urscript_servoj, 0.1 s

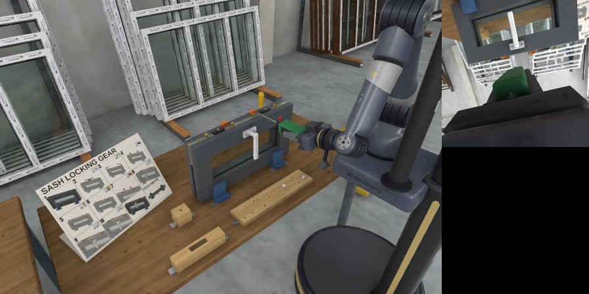R joints -96 34 115 -75 81 -35, 242 313 1094, 96 -5 -27, 3 100 -8, 42. Torso joints 588. Base. Camera -293 993 1629, 67 -47 -57, -61 -79 -6
servoj([-1.6691, 0.6006, 2.0115, -1.3005, 1.4103, -0.6160])
rq_move(158)
set_torso([0.588])
set_base([0.000, 0.000, 0.0000])

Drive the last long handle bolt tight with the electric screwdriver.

servoj([-1.6544, 0.6178, 1.9473, -1.3094, 1.4159, -0.6526])
rq_move(181)
set_base([0.000, 0.000, -0.0001])
